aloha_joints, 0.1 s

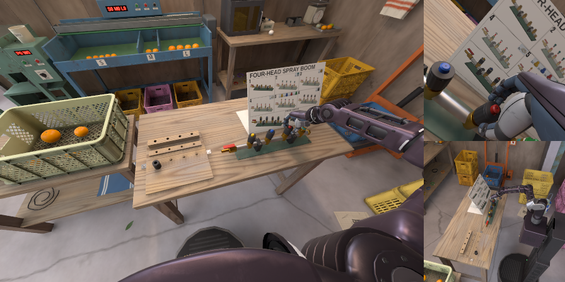R joints 86 80 -102 90 85 -38 7, 497 -426 103, -1 0 -100, 100 10 -1, 35, tips 12 15 104, 20 63 105, 6 63 105, -8 34 53, -18 32 48. Torso joints 662. Base. Head -9 52. Camera 124 -15 568, 61 -10 -79, -16 -99 0
[1.508, 1.398, -1.782, 1.570, 1.483, -0.660, 0.122, 0.43, 0.012, 0.015, 0.104, 0.020, 0.063, 0.105, 0.006, 0.063, 0.105, -0.008, 0.034, 0.053, -0.018, 0.032, 0.048, 0.662, 0.000, 0.000, 0.000, -0.160, 0.909]

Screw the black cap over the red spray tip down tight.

[1.448, 1.357, -1.709, 1.393, 1.951, -0.740, -0.603, 0.44, 0.013, 0.016, 0.104, 0.020, 0.063, 0.105, 0.005, 0.064, 0.105, -0.008, 0.034, 0.054, -0.018, 0.032, 0.049, 0.662, 0.000, 0.000, 0.000, -0.161, 0.908]
